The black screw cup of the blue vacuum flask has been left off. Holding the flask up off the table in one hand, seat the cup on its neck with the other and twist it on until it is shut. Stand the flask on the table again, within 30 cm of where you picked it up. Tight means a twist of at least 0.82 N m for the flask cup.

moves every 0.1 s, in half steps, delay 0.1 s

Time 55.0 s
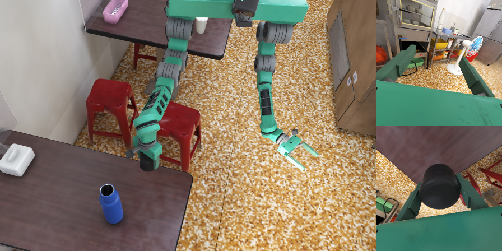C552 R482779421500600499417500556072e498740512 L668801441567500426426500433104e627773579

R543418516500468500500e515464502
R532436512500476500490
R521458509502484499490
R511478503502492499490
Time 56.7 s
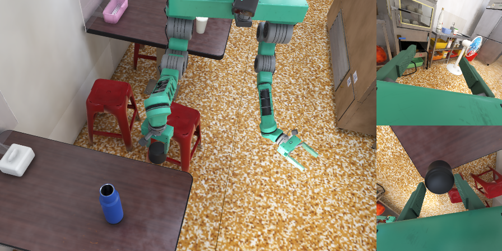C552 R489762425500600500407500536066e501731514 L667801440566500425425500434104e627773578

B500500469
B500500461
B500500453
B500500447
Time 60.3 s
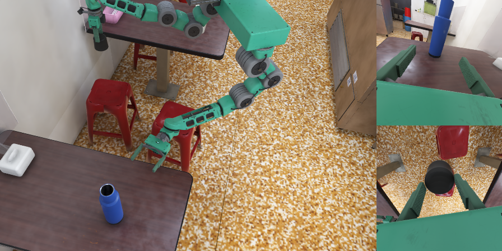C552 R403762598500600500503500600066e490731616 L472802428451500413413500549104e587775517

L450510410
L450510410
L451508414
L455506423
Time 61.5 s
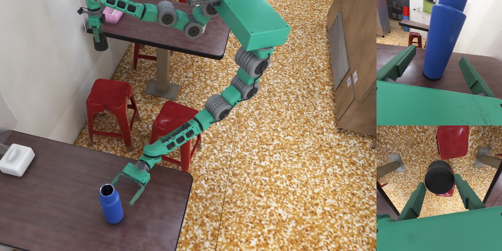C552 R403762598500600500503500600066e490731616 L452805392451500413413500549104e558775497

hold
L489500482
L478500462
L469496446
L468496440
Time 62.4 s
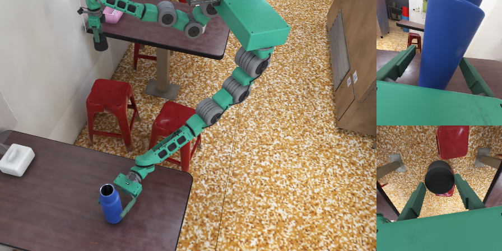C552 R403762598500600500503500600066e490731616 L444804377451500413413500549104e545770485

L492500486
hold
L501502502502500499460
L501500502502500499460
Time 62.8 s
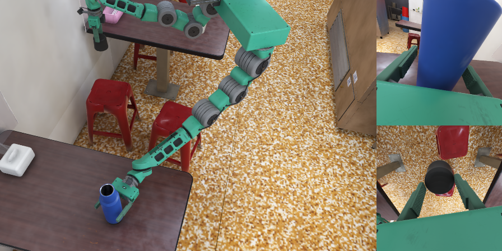C552 R403762598500600500503500600066e490731616 L442804373451500413413500549092e542768482

L500500500500500500460
L499500498500500500460
L500502500500500500490
L502502499500500500490
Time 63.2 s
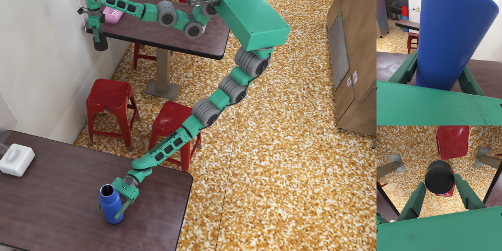C552 R403762598500600500503500600066e490731616 L442804373451500413413500549074e542768482

L502502499500500500490
hold
R501500496500498500500 L500498500
R503498479500492500500 L501478504
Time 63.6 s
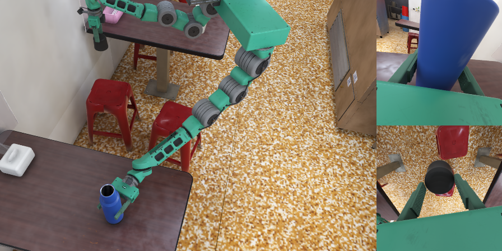C552 R403762598500600500503500600066e490731616 L442804373451500413413500549074e542768482

R505494457500484500500e495502483 L501456512e508500508
R510490433500474500500 L499436527498502501500
R509486415500466500500 L498438548498508501500
R511488406500462500500 L502460578500514500500
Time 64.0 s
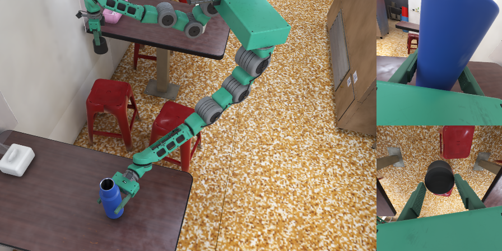C552 R404760587500600500489500599066e490730613 L442796377450500413413500550074e545768485

R513486406500462500500 L503478600500518500500
R517486405500462500500 L502490613498522501500
R518486402498462501500 L501492615499522502500
R524486403498462501500 L501494615499522502500
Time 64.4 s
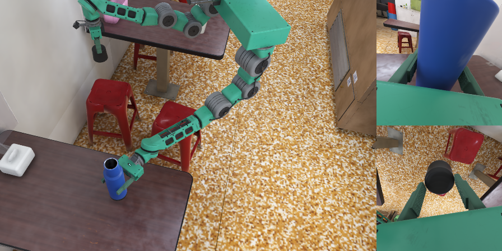C552 R407757568500600501462499593066e489726604 L442793399439501421421500561074e557771497

R529486406498462501500 L503494615498522501500
R532486407500462500500e501504454 L501496617498524501500
R532488407500462500500 L501496617501524502500
R534486407498462501500 L501496617501524502500
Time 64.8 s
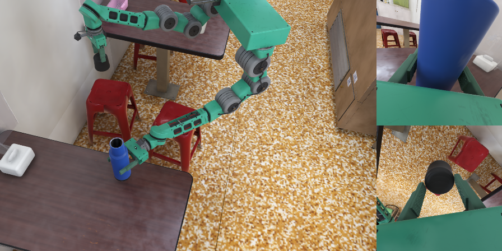C552 R414755548500600501438500579066e490723595 L443792423427501432432500573074e570774508

R536484408498460501500 L502494619498522501500
R543488410500460500500 L502496619498522501500
R548488413500460500500e514492457 L502496619501522502500
R548486415498462501500 L504496619501522502500
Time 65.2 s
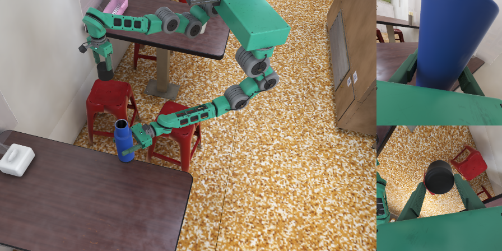C552 R422752530500600501418500558066e492720586 L444792448417500444444500583074e582775515

R549486417498462501500 L504498619500524500500
R548486422498464501500 L504498621500524500500
R544488429500468500500 L504496619501522502500
R535492443500474500500 L503496615499520502500
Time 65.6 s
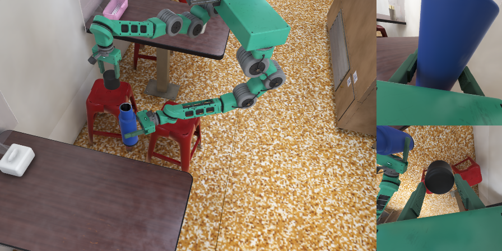C552 R433750513500600500406500534066e495717577 L445792473409501458458500591074e592775518

R523494461500476500500 L502498603498520501500
R510498481498446501500e504500491 L501498582500516500500
R502498493498410501500e501504498 L500498556501512502500
R500500500500392500500e500504500 L499498529
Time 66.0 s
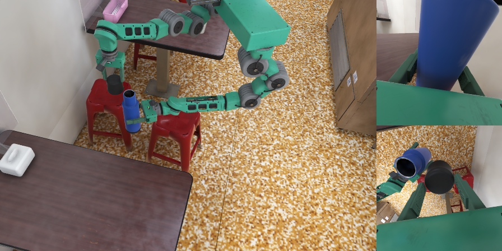C552 R437749506500600500400500502066e497714573 L445792492405500469469500595074e598775518

R500498500500388500500e500498500 L501500510500502500500
R500496500500388500500e501492502
R498500501500396500500e500496500
R498502501500434500500
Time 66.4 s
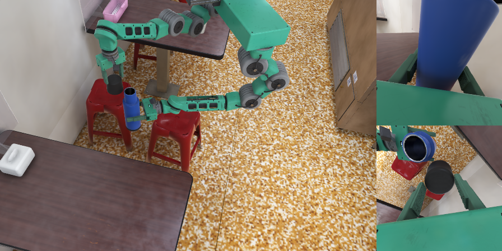C552 R437748506500600500429500430066e497714573 L446792494404500470470500596074e599775518

R498500501500474500500
R500498500
hold
R500500500
hold
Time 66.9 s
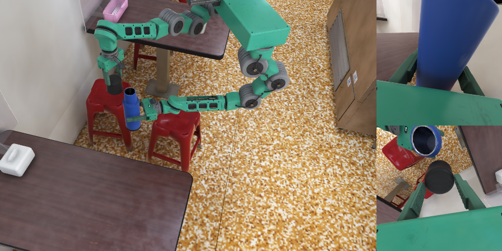C552 R437749506500600500444500417066e497714573 L446792494404500470470500596074e599775518

hold
R498484501499500496500
R496470501497500495500
R494460502494500493500
R497464503494500491500
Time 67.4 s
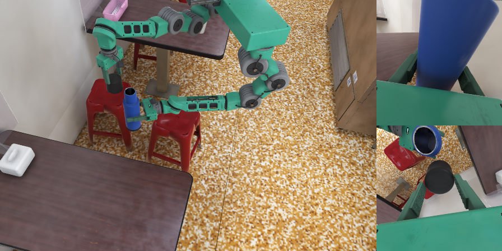C552 R437745506502600499444500417066e496711573 L446792494404500470470500596074e599775518

R497464503494500491500
R497470503495500495500
R498482501497500497500
hold
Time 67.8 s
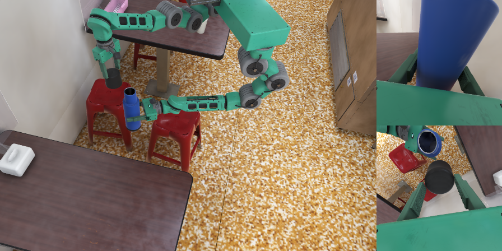C552 R436739507507600495444500417066e494705574 L445792494404500470470500596074e599775518

hold
R500500500
hold
hold
R518500489
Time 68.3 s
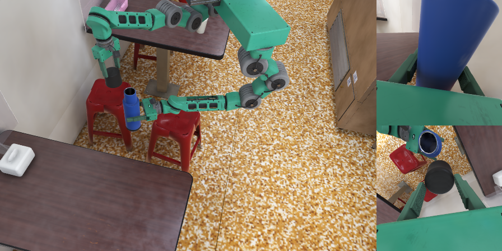C552 R436738507508600494444500417066e494704574 L446792494404500470470500596074e599775518

R536500480
R555500471
R560500470
R558502470
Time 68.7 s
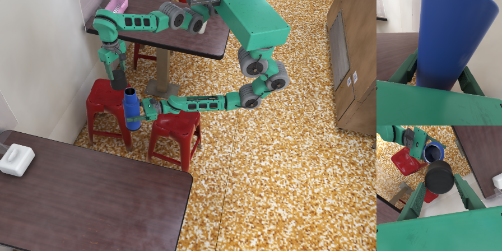C552 R444738503508600494444500417066e497706573 L446792494404500470470500596074e599775518

R547506475
R535506483
R524508488
R513512495
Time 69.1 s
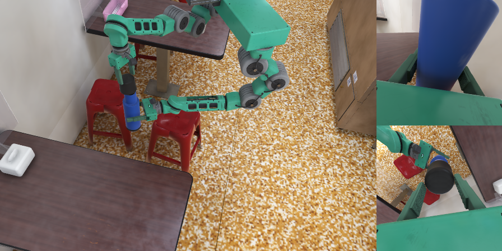C552 R453739498508600494445500417066e503708572 L446792494404500470470500596074e599775518

R505518497
R501524498
R500526500
R500516500
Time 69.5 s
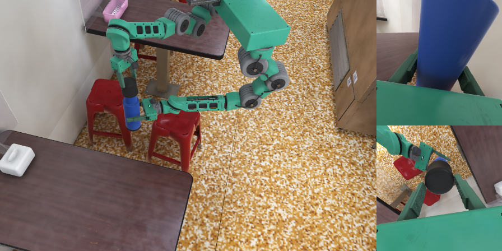C552 R455743498508600494444500417066e504712572 L446792494404500470470500596074e599775518

R500506500
hold
hold
R500516500
R500532500
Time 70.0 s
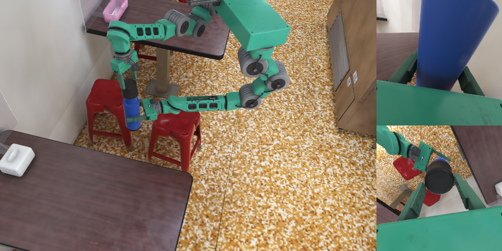C552 R455745498508600494444500417066e504714572 L446792494404500470470500596074e599775518

R500542500
R500536500
R500532500
R502526499 L498494499
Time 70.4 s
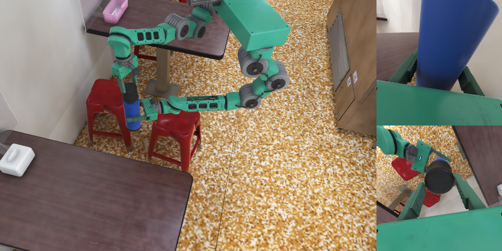C552 R455752498507600495444500417066e504720572 L446792495404501470470501596074e599775518

R501516498
hold
hold
R500506500
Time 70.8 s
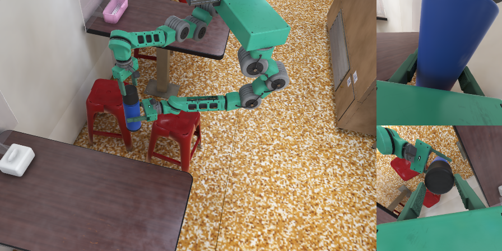C552 R455754498507600495445500417066e504722572 L446793494404500470470500596074e599775518

hold
R502508499499500498538
hold
hold
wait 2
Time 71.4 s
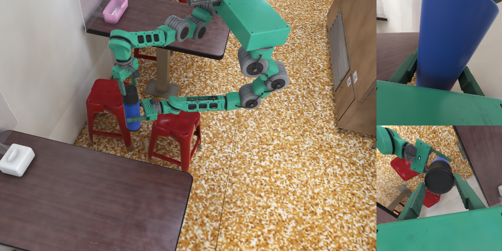C552 R455754497507600495445500417068e504722572 L445792494404500470470501596074e599775518

hold
hold
hold
hold
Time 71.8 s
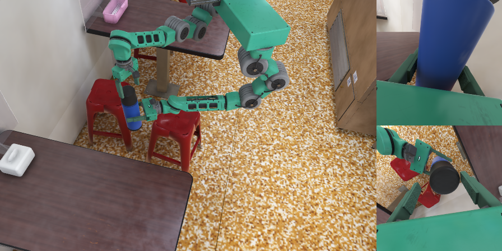C552 R455755498507600494444499417099e504722572 L445792494405500470470498595074e599775518

R500502500
R500504500501500502500
R500518500503500505500
R499530498506500507500
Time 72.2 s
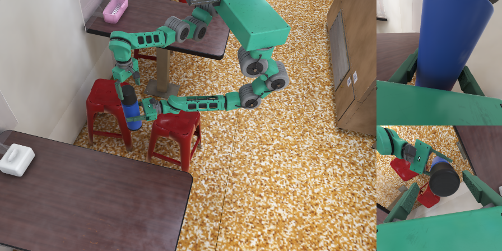C552 R455756498507600495444500417104e504723572 L445792494404500470470500596074e599775518

R499536496506500509500
R499534496506500509500
R499530498506500507500
R499516498503498505490
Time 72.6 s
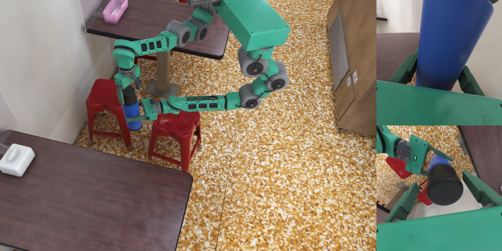C552 R455763497501600500445500417104e506727571 L445792494404500470470500596074e599775518

R500508500501496502500
hold
hold
hold
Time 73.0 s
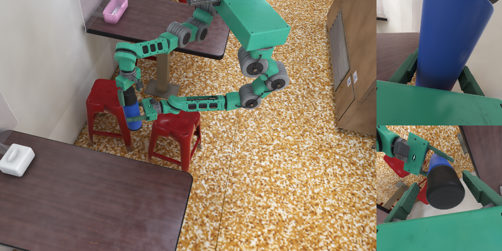C552 R455765497500600500446500416104e507729571 L445792494404500470470500596074e599775518

hold
hold
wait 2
R498500499500500500460
R499500498500500500460
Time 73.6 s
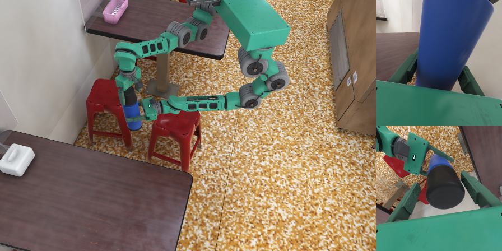C552 R455765497500600500446500416094e507729571 L445792494404500470470500596074e599775518

R500498500500500500460
R500498500500500500460
R498500501500500500460
R498500501500500500490
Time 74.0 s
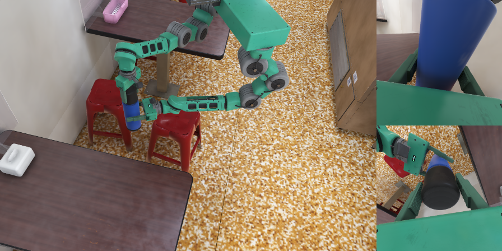C552 R455765497500600500446500416072e507729571 L445792495404500471471501596074e599775518

R499500502500500500490
R499498502501500502490
hold
R498498501
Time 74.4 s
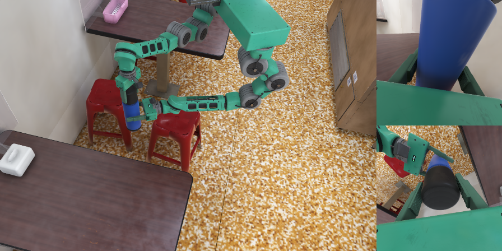C552 R455765497500600500446500416071e507729571 L445792495404500470470502596074e599775518

R498500501500500500500
hold
hold
hold
R498498501
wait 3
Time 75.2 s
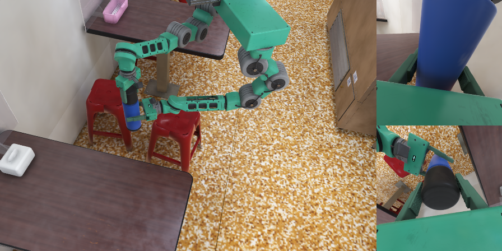C552 R455765497500600500446500416071e507729571 L445792495404500470470502596074e599775518

R498504501
R498508501501504502500
R498508501501528502500 L499498498502496501500
R498504501501558502500 L501494496502490501500
R498504501500586500500 L500494494502486501500
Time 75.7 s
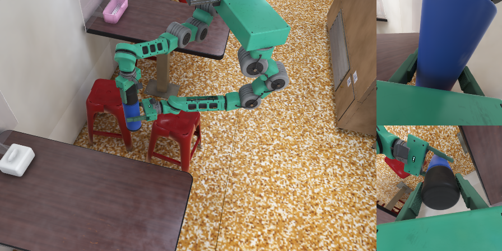C552 R455766497500600501440501420071e507730571 L445792495405500470470502595074e599775518

R498504501498602501500e498514501 L500494492502486501500
R499506502500610500500 L500498494504484501500
R501504502500610500500e501504502 L500496494504484501500e491496498
R501506502499612498500e501504502 L500498492504484501500
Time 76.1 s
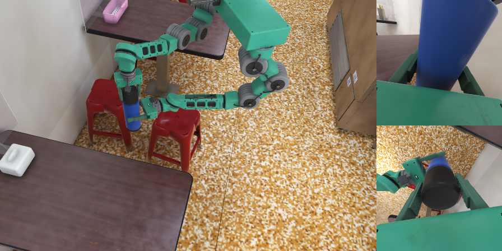C552 R455766497500600500403500475071e506732570 L446792494408499460460502592074e597774517

R500504500498612499500e499502502 L500496492504484501500e492502500
R501504502499612498500e499502502 L500496494504484501500e481494499
R502502501499610498500e498502501 L500496494502484501500
R502504499499612498500e501502502 L500498494502484499500e488500501
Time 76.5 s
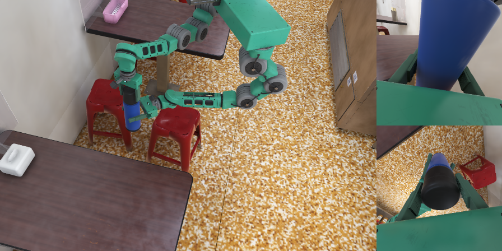C552 R455766497499600500414499551071e507732570 L446792493413500450450501587074e594774517

R504506499499612498500e498504501 L501500496502484499500e480498501
R504502499499612498500e499504498 L501496496500484500500
R502502499498610499500e501502502 L499496496498484499500e486500502
R501504498498610499500 L499498498497484497500
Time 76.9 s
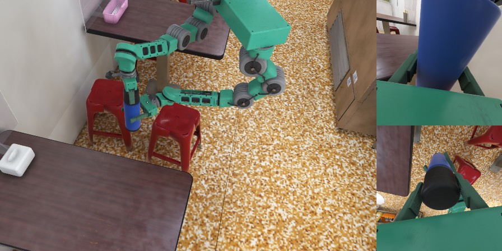C552 R455766497499600500476499597071e507732570 L447792491420500441441499580074e590773517

R501502498499612498500e500500500 L500496500497484497500e484502502
R503502497499610498500e502498499 L500496500496484499500e474496505
R503502497498610501500e502506499 L499496498495484497500
R503502497498610501500e501508498 L500498500495486497500
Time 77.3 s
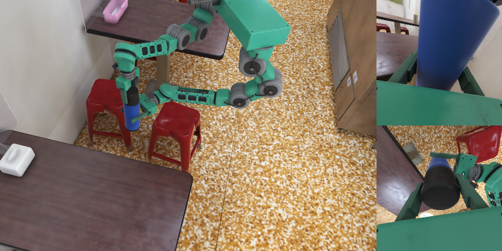C552 R454766497500600500553500585071e506732570 L448792490427501432432498573074e586774518

R503502497498610501500e501504498 L502498501495486497500
R503500495498610501500e502500499 L502496499493486498500
R501500496498610501500 L502496499495484495500e471494508
R499500496498610501500e499506496 L502496501495484497500
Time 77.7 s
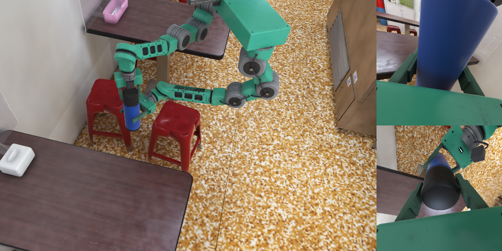C552 R455766497500600500597500523071e507733570 L448792489435501424424498565074e581775519

R499498498498612501500e501500498 L502496501495484497500
R499500498499610502500e502502501 L502498499495486497500
R499500498499610502500e502504499 L504498499498486499500
R499500498500608500500 L506498498498484499500
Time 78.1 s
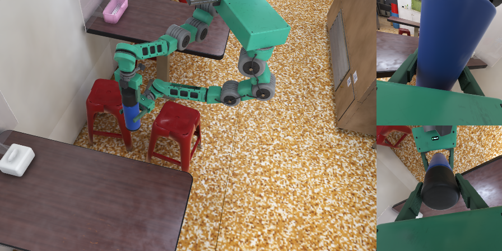C552 R455766497500600500584500446071e506733570 L449792489444500417417500556074e575774520

R498498499500608500500 L504498499498484501500
R496498499499590502500 L502498499501488502500
R498500501498566501500 L505498497501488502500
R501502502500540500500
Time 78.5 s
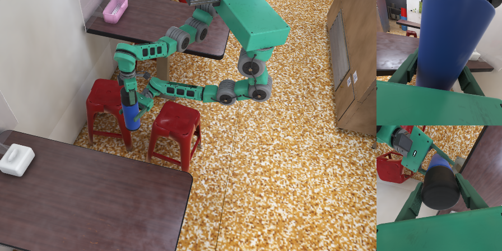C552 R455766497499600500529500404071e506736569 L449792489451500413413500549074e571774522

R498500501 L501500498501492502490
L501500496502492501490
L503498497502492501490
hold
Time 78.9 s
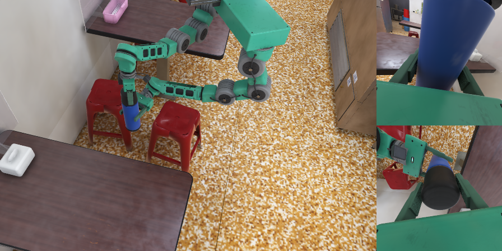C552 R455767497499600500515500401071e506737569 L450792489453500412412501547072e570774522

hold
hold
hold
R500498500499508498525
hold
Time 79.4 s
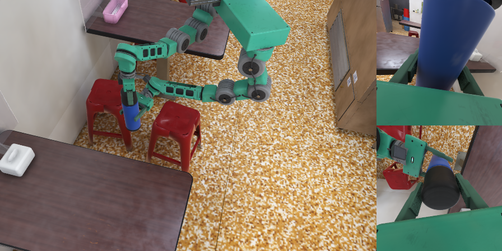C552 R455766497499600500515500401071e506737569 L450792489453500412412501547072e570774522

hold
hold
hold
R498500501500504500500
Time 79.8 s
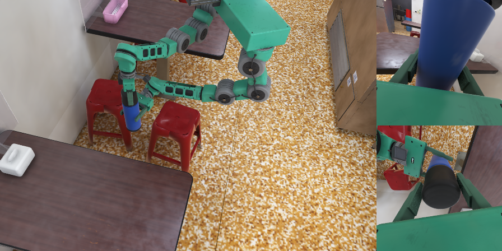C552 R455766497500600500513500401080e506737569 L450792488455500411411500545072e569774522

L498498501
hold
R500492500500498500508 L499500498500502500500
R500476500500492500500
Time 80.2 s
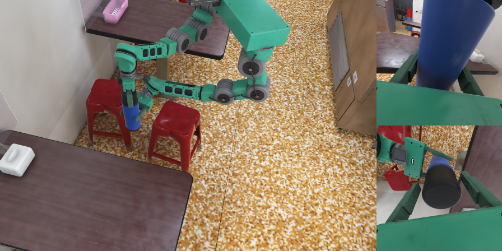C552 R455766497500600500512500401098e506737569 L450792488456500410410500544072e568774522

R500458500500486500500
R499444498500480500500 L498496501
R498438499500478500500
R500440500500478500500
